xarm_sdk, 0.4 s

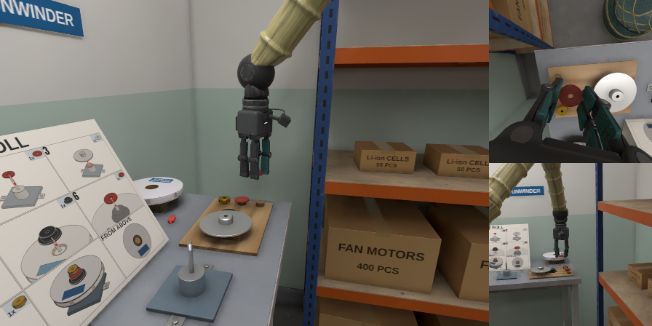R 749 -303 126, 0 1 -100, -17 98 0, 37. Base. Camera 275 220 347, 67 -69 -28, -72 -70 0
arm.set_servo_cartesian([748.6, -302.7, 125.5, 179.7, 0.2, -170.0])
arm.set_gripper_position(282)
base.move(0.0, 0.0, 0.0)

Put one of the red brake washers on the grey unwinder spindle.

arm.set_servo_cartesian([714.8, -207.0, 127.0, 180.0, -0.4, -187.3])
arm.set_gripper_position(218)
